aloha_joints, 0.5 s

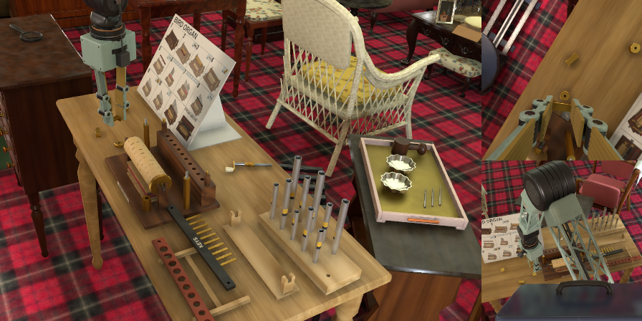R joints -21 40 117 2 23 -95, 666 249 897, 0 2 -100, 92 40 1, 33. Torso joints 154. Camera 295 -1013 1648, 44 69 -57, 86 -50 7
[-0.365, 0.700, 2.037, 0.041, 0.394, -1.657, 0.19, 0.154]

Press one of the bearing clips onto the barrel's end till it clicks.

[-0.247, 0.673, 2.067, -0.006, 0.400, -1.343, 0.12, 0.154]
